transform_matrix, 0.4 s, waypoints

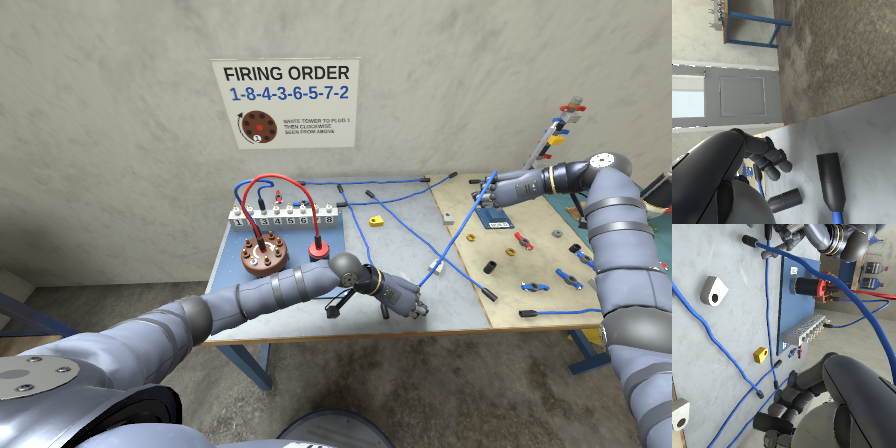R 710 -228 194, 69 34 -63, -55 82 -16, 10, tips 16 31 124, 24 56 125, 6 56 126, -10 42 56, -22 42 51. L 464 -80 26, 59 -34 -73, 50 86 0, 56, tips 15 -11 125, 24 -82 126, 6 -82 126, -10 -41 61, -22 -39 57. Base. Camera 127 19 638, 65 16 -74, 24 -97 0
right matrix: -0.463 -0.550 0.694 0.710 -0.458 0.820 0.344 -0.228 -0.759 -0.158 -0.632 0.194; gripper: 0.010; thumb: 0.016 0.031 0.124; index: 0.024 0.056 0.125; middle: 0.006 0.056 0.126; ring: -0.010 0.042 0.056; little: -0.022 0.042 0.051
left matrix: -0.633 0.505 0.587 0.464 0.370 0.863 -0.343 -0.080 -0.680 0.000 -0.733 0.026; gripper: 0.056; thumb: 0.015 -0.011 0.125; index: 0.024 -0.082 0.126; middle: 0.006 -0.082 0.126; ring: -0.010 -0.041 0.061; little: -0.022 -0.039 0.057
base: 0.000 0.000 0.000

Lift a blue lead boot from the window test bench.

right matrix: -0.458 -0.559 0.691 0.709 -0.462 0.814 0.352 -0.229 -0.759 -0.158 -0.632 0.195; gripper: 0.000; thumb: 0.016 0.048 0.119; index: 0.022 0.049 0.122; middle: 0.006 0.047 0.121
left matrix: -0.640 0.502 0.582 0.464 0.369 0.865 -0.340 -0.080 -0.674 -0.002 -0.739 0.028; gripper: 0.057; thumb: 0.015 -0.010 0.125; index: 0.024 -0.083 0.126; middle: 0.007 -0.082 0.126; ring: -0.010 -0.041 0.065; little: -0.021 -0.039 0.059
